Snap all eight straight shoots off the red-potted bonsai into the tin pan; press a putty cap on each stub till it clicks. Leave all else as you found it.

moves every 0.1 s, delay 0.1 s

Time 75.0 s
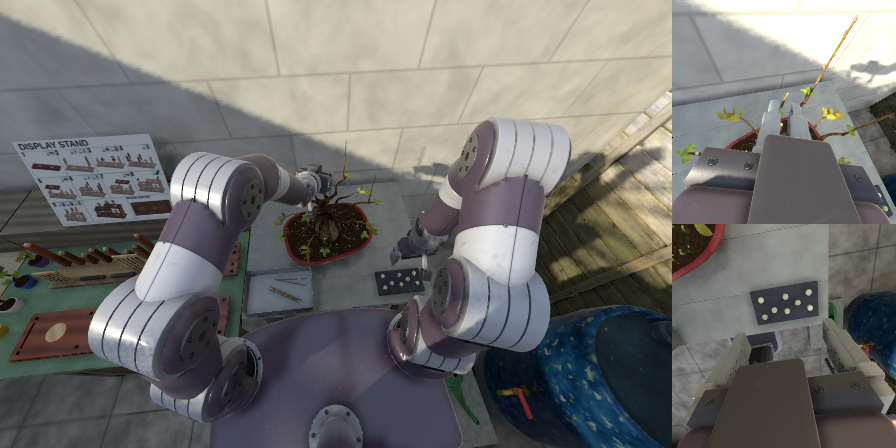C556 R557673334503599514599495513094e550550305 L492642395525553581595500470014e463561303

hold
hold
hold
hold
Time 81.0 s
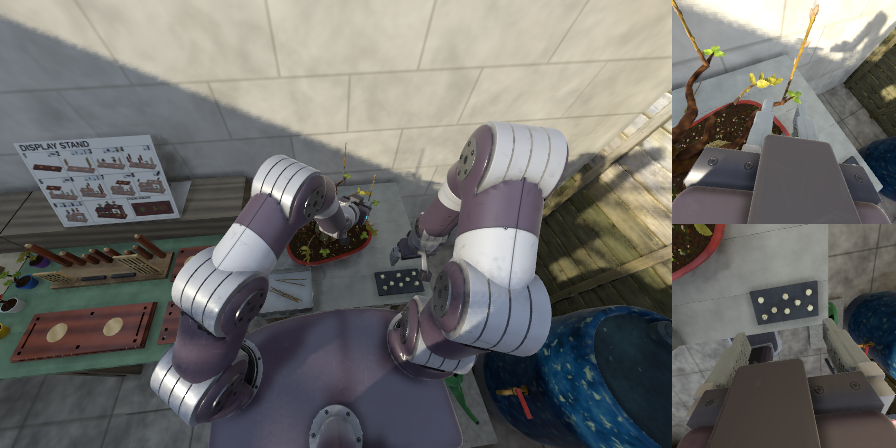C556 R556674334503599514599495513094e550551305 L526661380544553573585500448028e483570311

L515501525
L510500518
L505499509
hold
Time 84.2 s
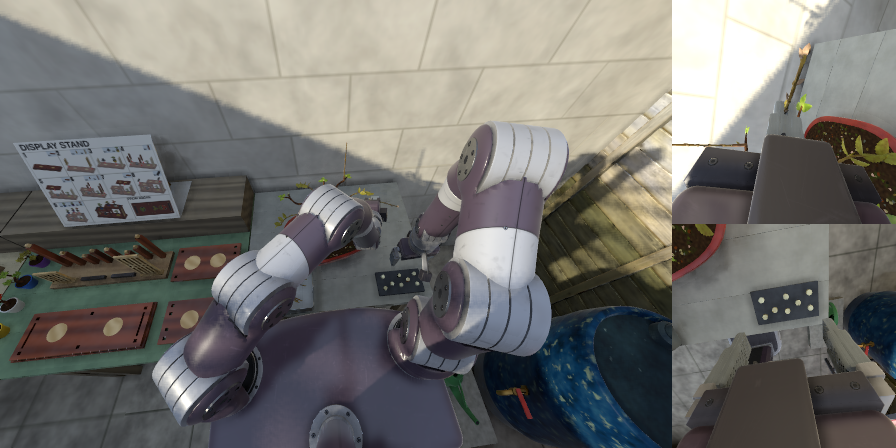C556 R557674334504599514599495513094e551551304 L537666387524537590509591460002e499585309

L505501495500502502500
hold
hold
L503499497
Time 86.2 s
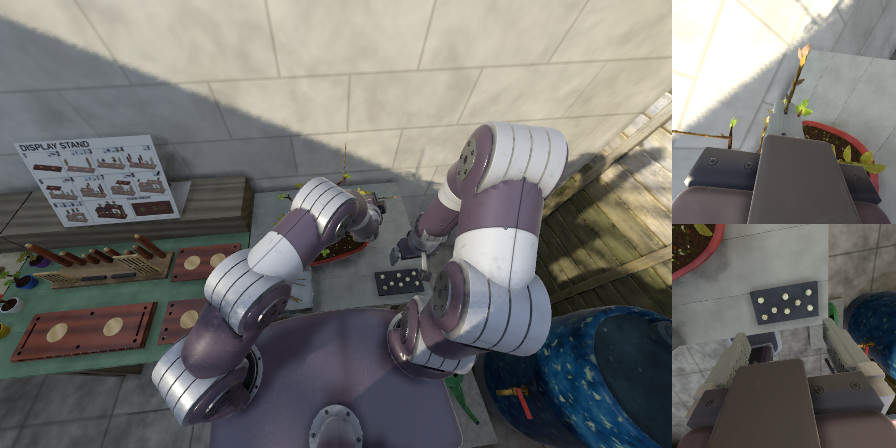C556 R556674334503599514599495513094e550551305 L535664388526546585538576447002e495580310

L497496501494493485500
L497496501493493485500
L497496501493493485500
L497496501493493486500
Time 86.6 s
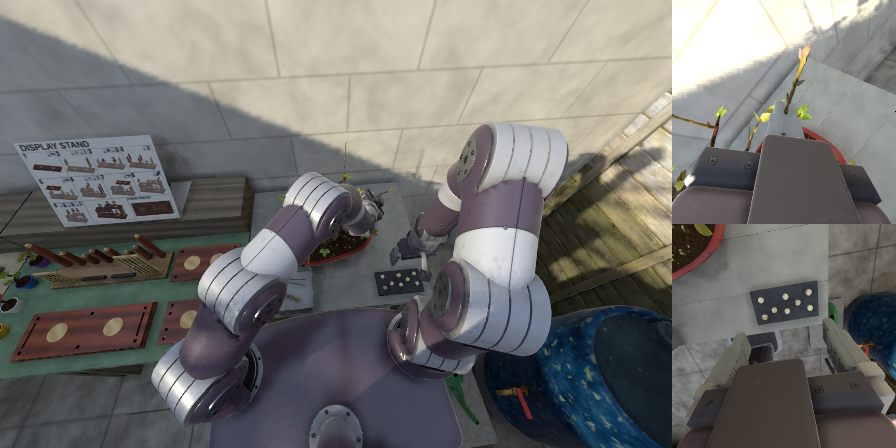C556 R556674334503599514599495513094e550551305 L535663389530550582559558443002e492578311

L497499500492494485500
L497498501491494484500
L496498501491494484500
L496498501491494484500
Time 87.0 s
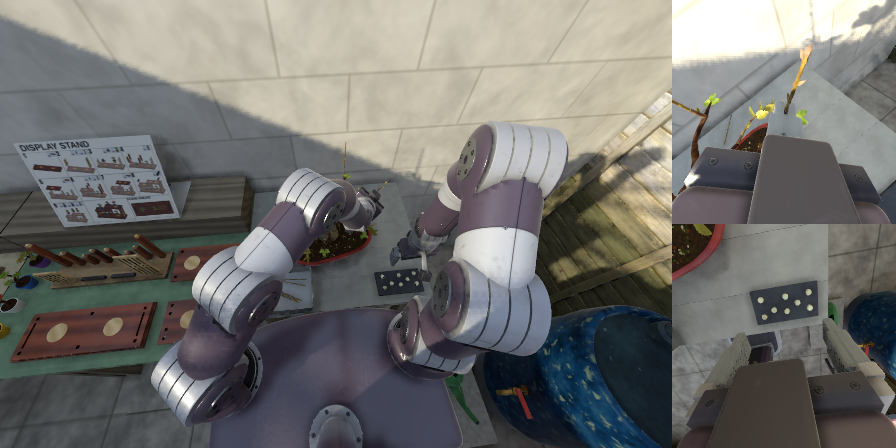C556 R556674334503599514599495513094e550551305 L534662390533552579574537444002e490577311

L496500501492494484500
L495499502492493484500
L494499502492493484500
L493499503491494484500
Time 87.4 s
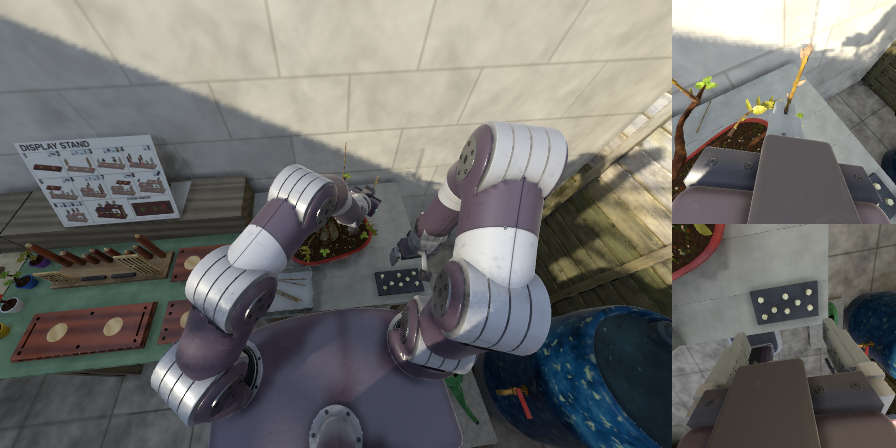C556 R556674334503599514599495513094e550551305 L532662391538553575585512449002e487576313

L493498503492494484500
L492498503493494486500
L493498503495496491500
hold
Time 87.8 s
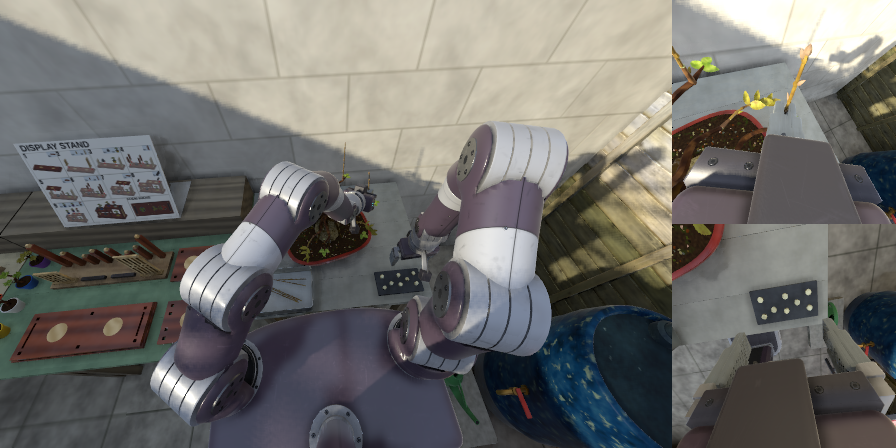C556 R556674334503599514599495513094e549551305 L531662391544553572589486456002e483576315

L495499502
hold
L495498502
L494494500
L492490498
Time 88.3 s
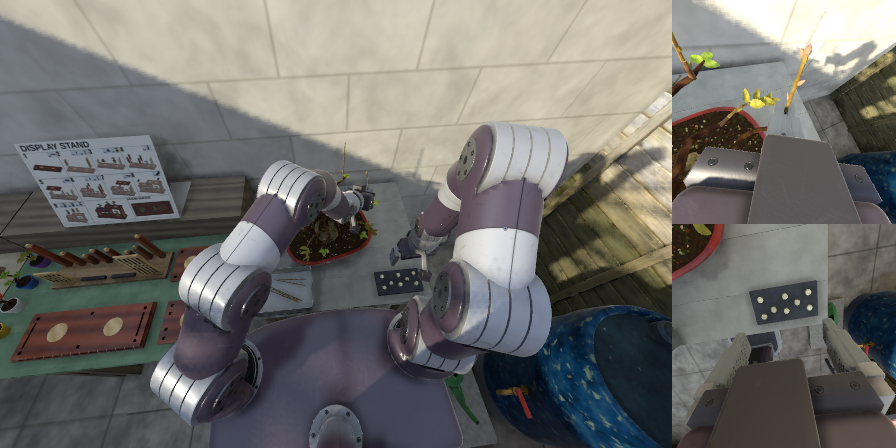C556 R556674334503599514599495513094e549551305 L530662391546553571588481457002e482576315

L495492497
hold
L501498499
L500498499
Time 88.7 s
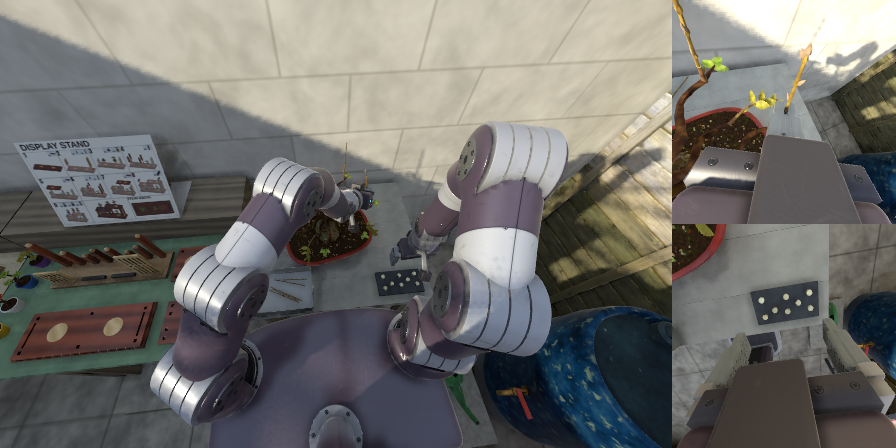C556 R557674334503599514599495513094e550551305 L529659391545553572589482458002e482574314

L497498496500499500500
L483494483497496499500
L469490470493492498500
L460492462489489497500
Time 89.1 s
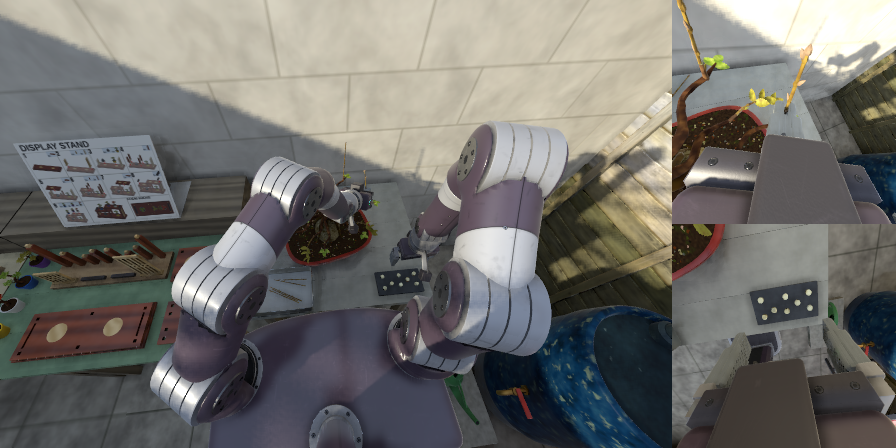C556 R556674334503599514599495513094e550551304 L527658388543554572590481460002e481571312

L457498461486488497500
L457502462485488497500
L457504463486487497500
L458507462486486497500
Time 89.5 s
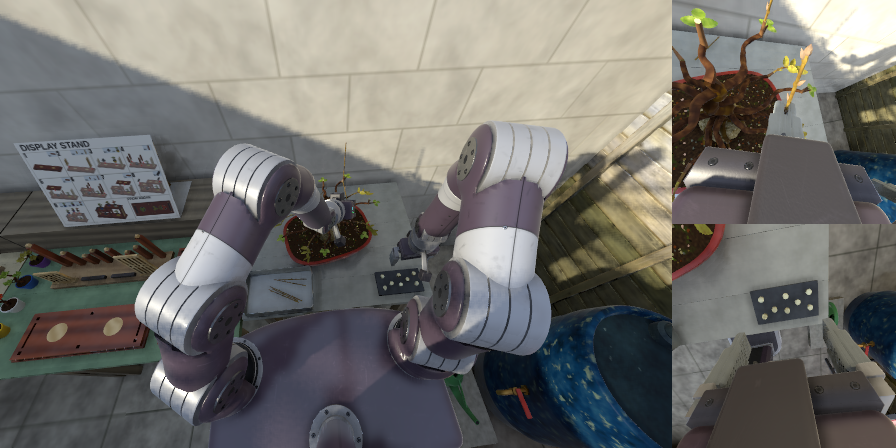C556 R556674334503599514599495513094e550551305 L510657373535565568593472479002e474560305

L458510460486486497500
L459513458487485497500
L460516458487485497500
L463518459487485497500
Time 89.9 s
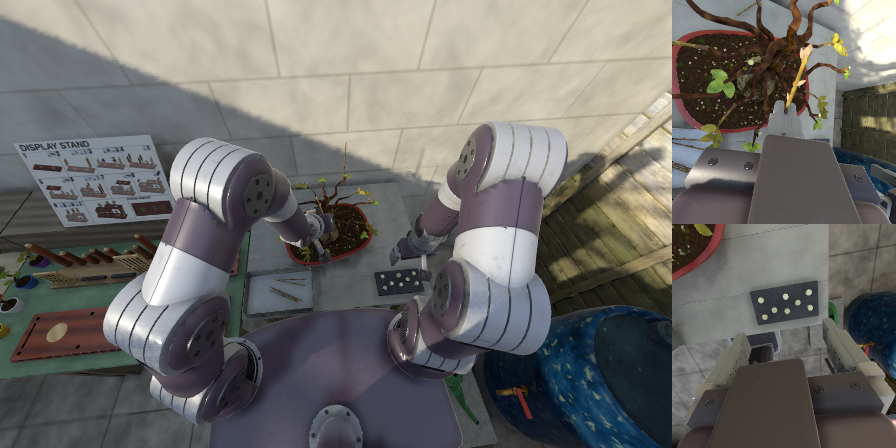C556 R556674334503599514599495513094e550551305 L493661357526575560594465503002e468554299

L465521460488484497500
L468523463488484497500
L471525466488484497500
L475527468488484498500
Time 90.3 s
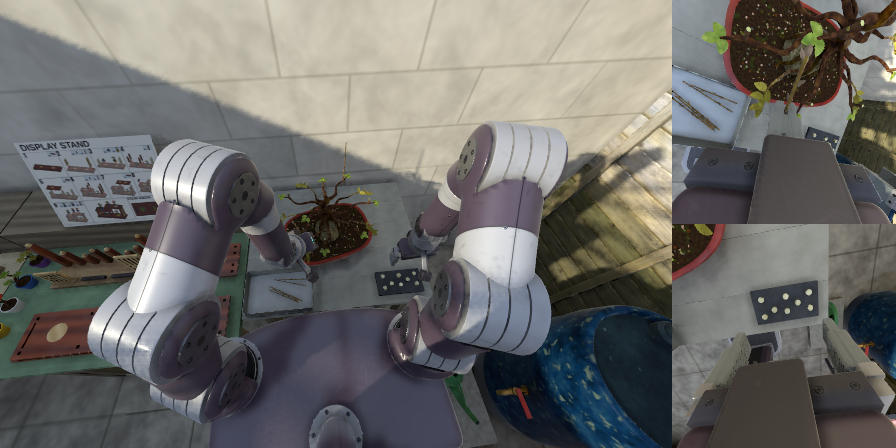C556 R556674334503599514599495513094e550551305 L479669342518584551588463530002e464554299

L478527471488485498500
L481528473488485498500
L483530475488485498500
L485531476489484498500
